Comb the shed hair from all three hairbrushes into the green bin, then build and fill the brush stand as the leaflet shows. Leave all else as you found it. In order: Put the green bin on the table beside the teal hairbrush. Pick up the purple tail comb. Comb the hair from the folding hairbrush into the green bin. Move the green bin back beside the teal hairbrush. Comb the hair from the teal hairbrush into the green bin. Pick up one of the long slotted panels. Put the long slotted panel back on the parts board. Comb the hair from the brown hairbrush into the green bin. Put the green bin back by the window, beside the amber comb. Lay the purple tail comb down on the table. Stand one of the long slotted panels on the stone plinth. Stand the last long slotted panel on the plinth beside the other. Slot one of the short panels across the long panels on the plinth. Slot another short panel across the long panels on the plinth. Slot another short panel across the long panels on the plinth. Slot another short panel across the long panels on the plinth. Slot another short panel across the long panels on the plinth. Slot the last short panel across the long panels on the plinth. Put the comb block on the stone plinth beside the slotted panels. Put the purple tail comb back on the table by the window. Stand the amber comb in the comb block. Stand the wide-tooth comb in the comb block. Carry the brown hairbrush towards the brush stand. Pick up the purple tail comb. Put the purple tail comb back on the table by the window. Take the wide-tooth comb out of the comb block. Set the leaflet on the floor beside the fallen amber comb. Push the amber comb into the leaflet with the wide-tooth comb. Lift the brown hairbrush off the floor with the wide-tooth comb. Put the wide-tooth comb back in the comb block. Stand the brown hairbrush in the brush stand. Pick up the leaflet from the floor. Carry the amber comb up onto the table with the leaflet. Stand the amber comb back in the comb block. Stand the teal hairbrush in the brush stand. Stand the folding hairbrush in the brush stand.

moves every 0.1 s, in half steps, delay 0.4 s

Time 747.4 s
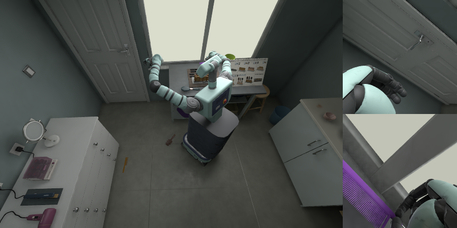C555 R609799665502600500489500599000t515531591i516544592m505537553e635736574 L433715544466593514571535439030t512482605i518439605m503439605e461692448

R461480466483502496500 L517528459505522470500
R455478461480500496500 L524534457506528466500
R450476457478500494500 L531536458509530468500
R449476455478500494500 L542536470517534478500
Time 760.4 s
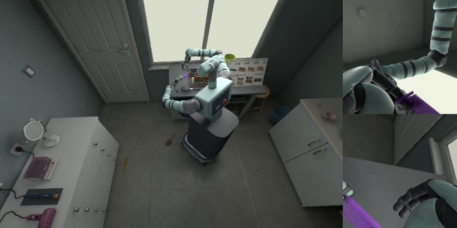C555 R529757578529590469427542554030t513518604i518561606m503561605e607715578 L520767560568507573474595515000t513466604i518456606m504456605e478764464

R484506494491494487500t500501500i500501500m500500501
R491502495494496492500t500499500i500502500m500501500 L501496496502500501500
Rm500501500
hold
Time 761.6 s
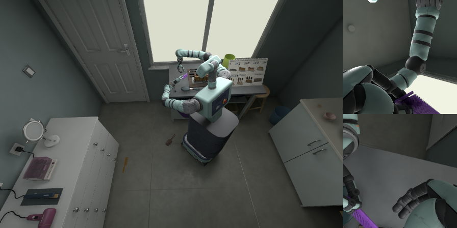C555 R520761575556570455438571533026t513520604i518559605m503559605e583717573 L519768559568506573464590526000t513466604i518456606m504456605e478762467

R519518482
R516516485
R513512488
R509506492
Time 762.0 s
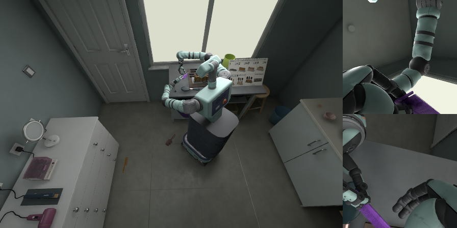C555 R524766572557568454439573531026t513520604i518559605m503559605e587719574 L519768559568506573464590526000t513466604i518456606m504456605e478762467

hold
hold
hold
Rt500504500i500496500m500495500
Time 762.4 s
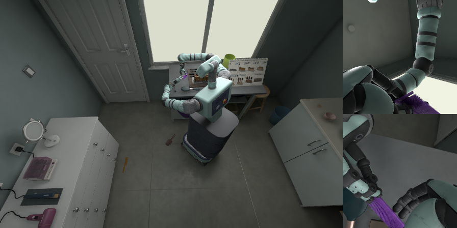C555 R527770569558567453440574531026t513520604i518559605m503559605e591721575 L519768559568506573464590526000t513466604i518456606m504456605e478762467

hold
Rt500504500i500496500m500495500
Rt500503500i500495500m500495500
Rt500503500m500495500
Rt500503500i500495500m500495500
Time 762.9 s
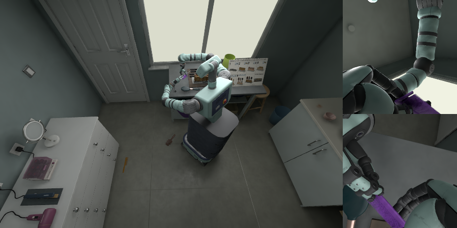C555 R528771569558567453440574531024t513521604i517558605m503558605e591722576 L519768559568506573464590526000t513466604i518456606m504456605e478762467

Rt500503500i500495500m500495500
Rt500503500i500495500m500495500
Rt500503500i500495500m500495500 Lt502493498
Rt500504500i500495500m500495500
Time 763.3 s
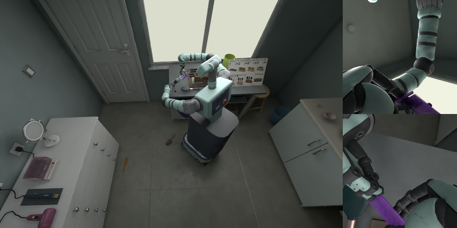C555 R528771569558567453440574531014t513525604i517552605m503551605e591722575 L519768559568506573464590526000t513466604i518456606m504456605e478762467

Ri500495500
Rt500504500
Rt500502499i500498499m500498499
Rt500507498i500496498m500497498
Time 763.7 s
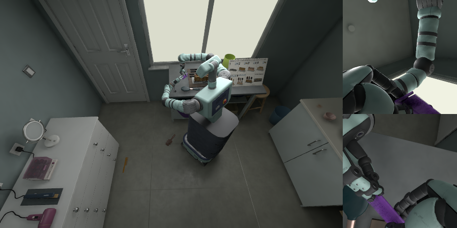C555 R528771569558567453440574531004t513529604i518547605m503545606e591722575 L519768559568506573464590526000t513466604i518456606m504456605e478762467

Rt501510496i499494497m500496497
Rt501511496
Rt501513496i500494498m501496499
hold
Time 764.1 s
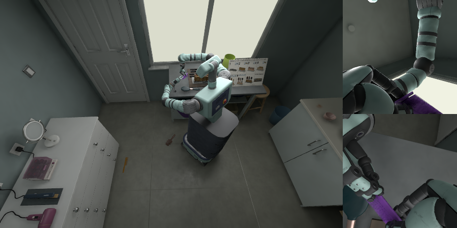C555 R528771569558567453440574531000t513530605i518543606m503543606e591722575 L519768559568506573464590526000t513466605i518456606m504456605e478762467

Rt501512496
hold
hold
hold
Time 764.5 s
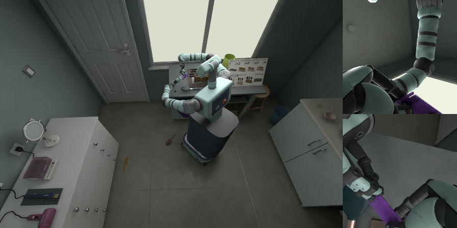C555 R528771569558567453440574531000t513530604i517541605m503541605e591722575 L519768559568506573464590526000t513466605i518456606m504456605e478762467

Lt501496499i500503499m500501499
Lt499500500i500501500m500501500
Lt500501500i500499500m500499500
Lt500502500i500498500m500498500
Lt500502500i500498500m500497500
Lt500503500i500497500m500497500
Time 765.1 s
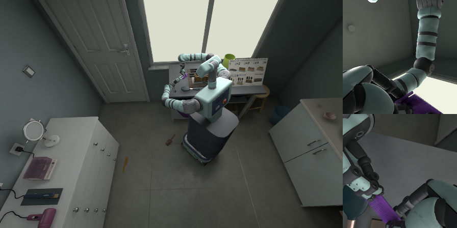C555 R528771569558567453440574531000t513531604i519542605m504542606e591722575 L519768559568506573464590526000t513467605i518456606m504456605e478762467

Lt500508500i500491499m500492500
Lt500509500i500490499m500490500
Lm500492500
hold
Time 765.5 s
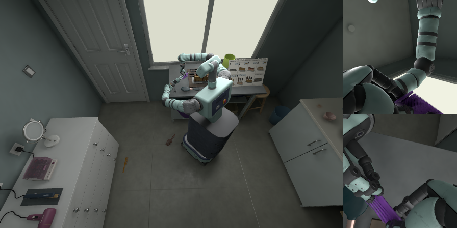C555 R528771569558567453440574531000t513531604i519542605m504542606e591722575 L519768559568506573464590526002t513469605i518453606m504454605e478762467

hold
hold
Li499500500
hold
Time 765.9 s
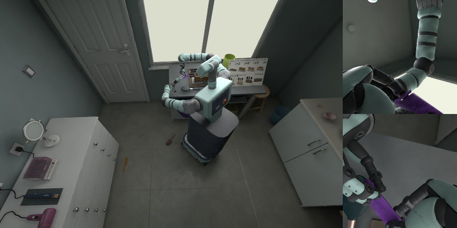C555 R528771569558567453440574531000t513531604i519541605m504542606e591722575 L519768559568506573464590526020t512477605i518444605m503444605e478762467

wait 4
Rt502512496m500495497
hold
hold
L503498497500500503500
L504498495502498504500
L505498494503498508500
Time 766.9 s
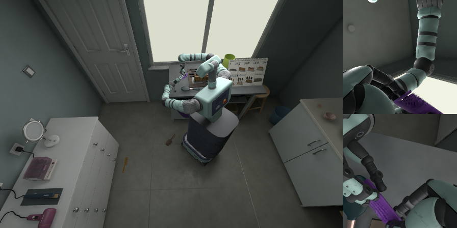C555 R528771569558567453440574531000t513531604i519541605m504542606e591722575 L519768559568506573464590526023t512478605i517443605m503443605e478762467

L505498491505498512500
L506498490505496515500
L508500491504496517500e484480497
L508500491504498517500e486476501
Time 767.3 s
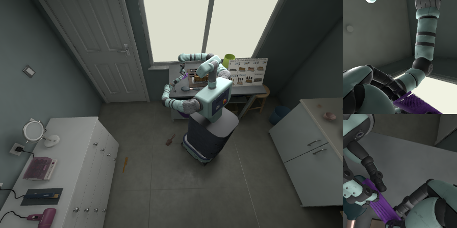C555 R528771569558567453440574531000t514531604i519541605m504541605e591722575 L520768559568507573462589526023t512478605i517443605m503443605e477762466

L505500491504498514500e489480501
L505498494503498508500
L504498495502498507500
hold
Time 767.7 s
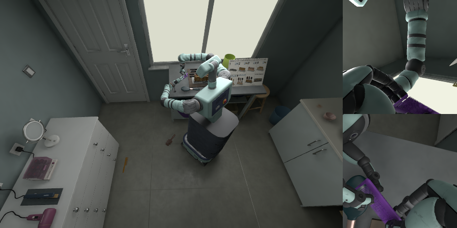C555 R528771569558567453440574531000t514531604i519541605m504541605e591722575 L521769558565512575452583528023t512478605i517443605m503443605e474759465

hold
Lt500496500i500502500m500502500
Lt500494500i500504500m500505500
Lt500494500i500504500
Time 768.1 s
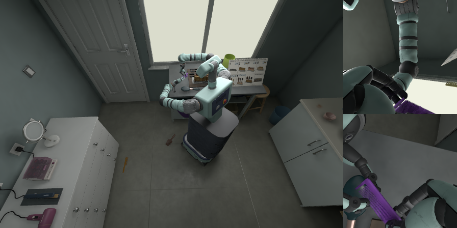C555 R528771569558567453440574531000t514531604i519541605m504541605e591722575 L522770557562515577445579529023t512478605i517443605m503443605e472756464

Lt500494500i500505500m500505500
L500496497t500494500i500505500m500505500
Lt500494500i500505500m500505500
Lt500494500i500505500m500505500
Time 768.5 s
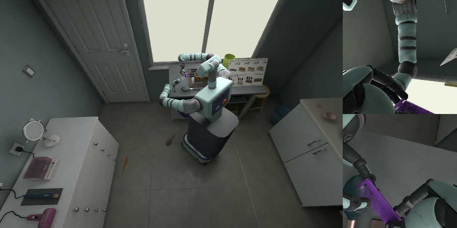C555 R528771569558567453440574531000t514531604i519541605m504541605e591722575 L522770557562515577445578529016t513474605i517445605m503446605e472756464

Lt500494499i500505500m500505500
Lt500498499i500505500m500505500
Lt500498499i500505500m500501499
Lt501493498i500502499m500501499
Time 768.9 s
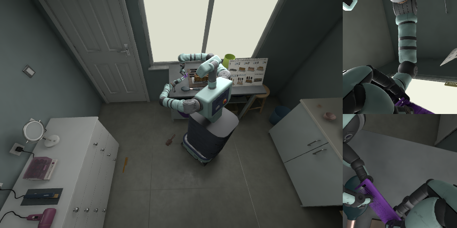C555 R528771569558567453440574531000t514531604i519541605m504541606e591722575 L521770557562515577445578529004t513468605i517451605m503452605e472756464

Lt501487496i500503497m500502498
Lt501485495i500505496m500504498
Lt501487495i500506496
hold
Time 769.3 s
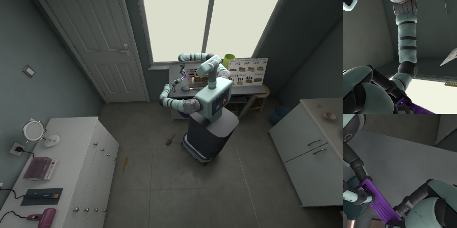C555 R528771569558567453440574531000t514531604i519541605m504541606e591722575 L521770557562515577445578529000t512467605i517455606m503454606e472756464

Lt501489496
hold
Rt501510497i499496499m500497499
Rt500503499i499499499m500499499
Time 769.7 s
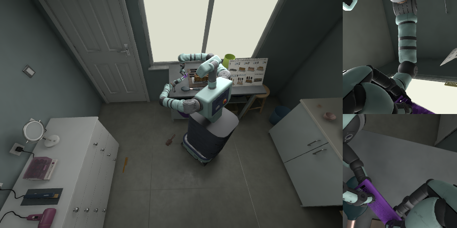C555 R528771569558567453440574531000t514531604i519541605m504542606e591722575 L521770557562515577445578529000t513464604i518454605m503454605e472756464

Rt500499500i500501500m500501500
Rt500499500
Rt500499500i500503501m500502500
Rt500498500i500504501m500503500
Rt500495500i500508501m500508500
Rt500490500i500516500m500513500
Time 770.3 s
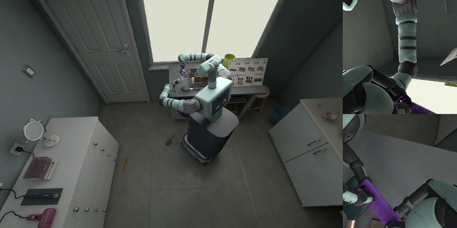C555 R528771569558567453440574531000t514529605i518541605m504542606e591722575 L521770557562515577445578529000t513465604i518454605m503454605e472756464

Rt499490500i500515500m500513500
Rt499495500i500512499
Rt499500500i500505499
hold
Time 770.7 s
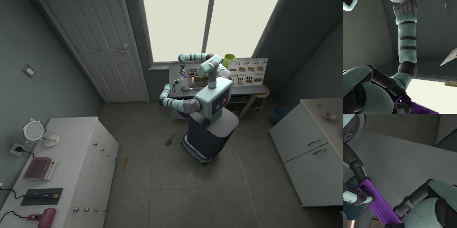C555 R528771569558567453440574531008t514525605i518545606m504548606e591722575 L521770557562515577445578529000t513465604i518454605m503454605e472756464

hold
hold
hold
hold
hold
